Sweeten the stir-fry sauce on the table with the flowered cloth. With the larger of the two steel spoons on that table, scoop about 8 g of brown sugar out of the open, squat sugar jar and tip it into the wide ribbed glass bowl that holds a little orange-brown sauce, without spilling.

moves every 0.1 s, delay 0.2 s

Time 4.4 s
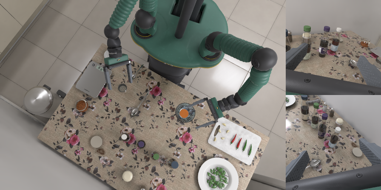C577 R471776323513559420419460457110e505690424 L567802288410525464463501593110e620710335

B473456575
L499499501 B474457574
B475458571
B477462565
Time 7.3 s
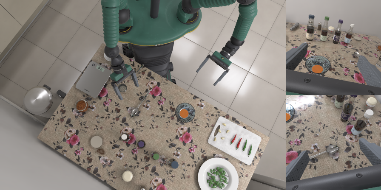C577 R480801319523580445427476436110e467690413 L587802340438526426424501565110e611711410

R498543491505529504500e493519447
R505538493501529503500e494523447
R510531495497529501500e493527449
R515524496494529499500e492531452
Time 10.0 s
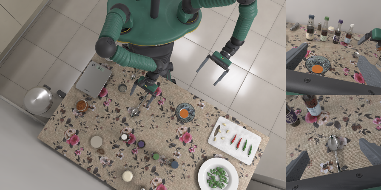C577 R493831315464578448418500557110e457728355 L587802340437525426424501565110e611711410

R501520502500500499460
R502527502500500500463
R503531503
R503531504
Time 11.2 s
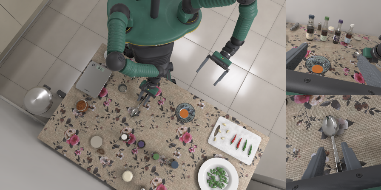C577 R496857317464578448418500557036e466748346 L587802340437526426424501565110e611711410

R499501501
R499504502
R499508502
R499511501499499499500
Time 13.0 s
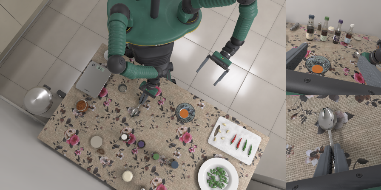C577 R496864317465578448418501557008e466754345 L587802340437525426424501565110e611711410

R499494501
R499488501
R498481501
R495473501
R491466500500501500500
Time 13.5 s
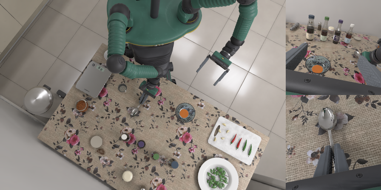C577 R496861317465578448418501557008e466752345 L587802340437525426424501565110e611711410

R483462499500502500500
R476463499500503500500
R465472498500505500500
R456481496501506500500
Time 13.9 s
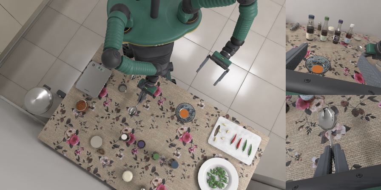C577 R491847317465578449418501558008e458737350 L587802340437525426424501565110e611711410

R450488496501506500500
R449492496501506500500e467488518
R449494496500506500500
R449495496500506500500
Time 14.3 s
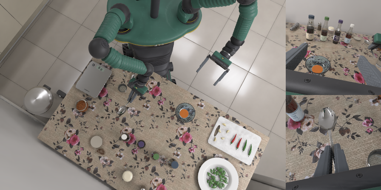C577 R476840316461579452423501563008e448730356 L587802340437525426424501565110e611711410

R448495495500507500500
R449496495501507500500
R450497496501506499500
R451497496500505499500
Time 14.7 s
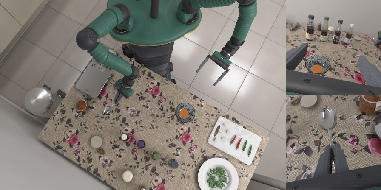C577 R454838313458579457429500570008e435726364 L587802340437525426424501565110e611711410

R457496496500505500500
R465497498500505500500e486500511
R476498498
R486498499500501500500
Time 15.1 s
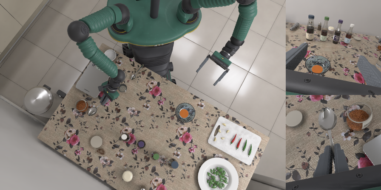C577 R434838311455581461435500576008e427723372 L587802341437526426424501565110e611711410

R494498500500501500500
R498498501
hold
hold
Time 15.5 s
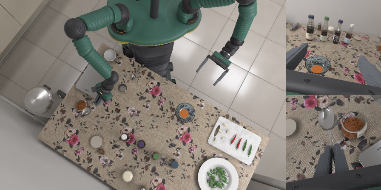C577 R427837311454581463437500578008e424723375 L587802340437526426424501565110e611711410

hold
hold
R501498501
hold
R501498501
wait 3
R499497502501500499500
R498495505502501497500
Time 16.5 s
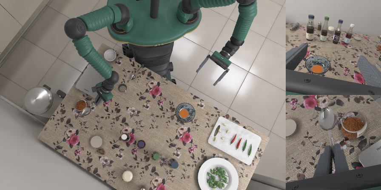C577 R427837311454581463437500578008e424723374 L587802340437526426424501565110e611711410

R495492510504502494500
R492489514507503492500
R490486516509504489500
R489485517510504486500
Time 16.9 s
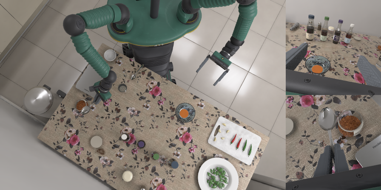C577 R426835313458585468439500579008e424721378 L587802340437526426424501565110e611711410

R488485515511503485500
R488486513511503485500
R488487510511503484500
R488488507511503484500
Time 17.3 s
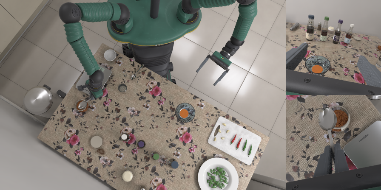C577 R421829319475595483443500582008e420716388 L587802341437525426424501565110e611711410

R489489503511502484500
R490491500510500484500
R490493497510500484500
R489495495510500484500
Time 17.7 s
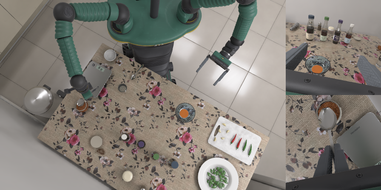C577 R417825321498600499446500584008e411722393 L587802341437526426424501565110e611711410

R489500493511500484500
R489505493510500485500
R491512494509500487500
R493517496508500489500
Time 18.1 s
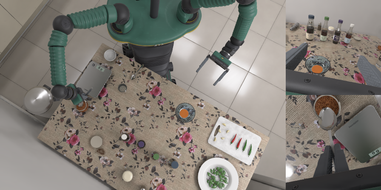C577 R412824319522597514446500584008e405736386 L587802340438526426424501565110e611711410

R495520498506500491500
R496520499504500493500
R497518500503500496500
R499516500501500500500
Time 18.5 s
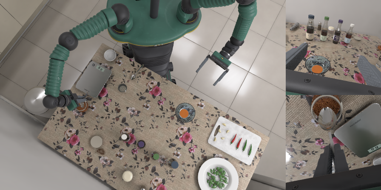C577 R409832317538589524445500584008e407753375 L587802340438526426424501565110e611711410

R501513501497500505500
R501510502494500509500
R502508503491500512500
R503508503490501514500
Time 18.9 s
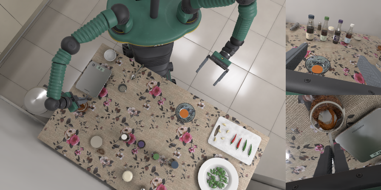C577 R409839317536590524445500584008e408759372 L587802340438526426424501565110e611711410

R502506502491501513500
R500504500492500512500
R501502500492500512500e499482511
R503500503492500512500
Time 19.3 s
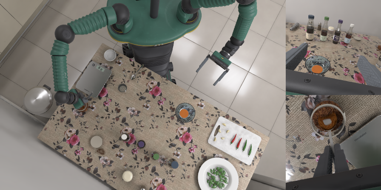C577 R410843317518598512446500584008e404748381 L587802341437526426424501565110e611711410

R506497504492500511500
R506496505493500511500
R508497506493500512500
R508497506492500513500
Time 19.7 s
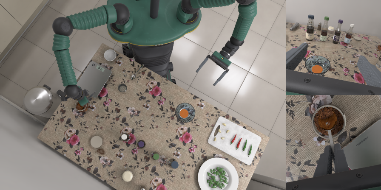C577 R411844318501600500446500584008e404739386 L587802340438526426424501565110e611711410

R508495506493500511500
R507494506494500509500
R506494505494500509500
R506495504493500511500
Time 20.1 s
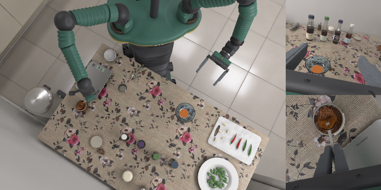C577 R414843320484598490446500584008e410728387 L587802340438526426424501565110e611711410

R505497504492500514500
R504499504491500515500
R504499504490500516500
R504496503489500515500
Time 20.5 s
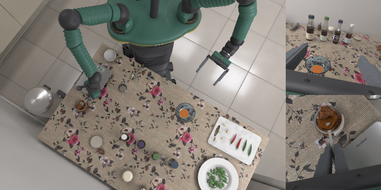C577 R416842322467592480446499584008e418720384 L587802340438526426424501565110e611711410

R506489500491499512500
R509484498495497507500
R514485495498493503500
R518490492499491501500e503497500
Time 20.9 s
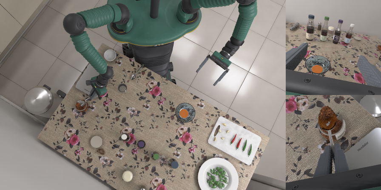C577 R419840322451581468444500583008e424720378 L587802340438526426424501565110e611711410

R515497489500490500500
R510501488500491499500
R505502490500493499500
R503501494500496499500
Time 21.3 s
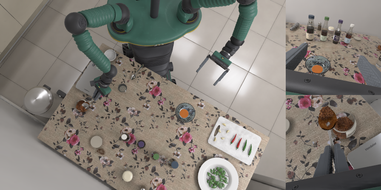C577 R425837318455580461434500575008e426718378 L587802341437526426424501565110e611711410

hold
hold
hold
hold
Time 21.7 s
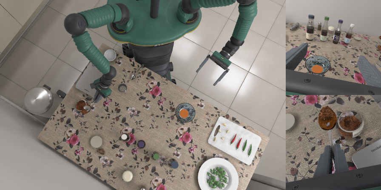C577 R426838315458581459430500572008e425719378 L587802340437526426424501565110e611711410

hold
R498499503500501501500
R497499506500503501500
R495499510500506500500
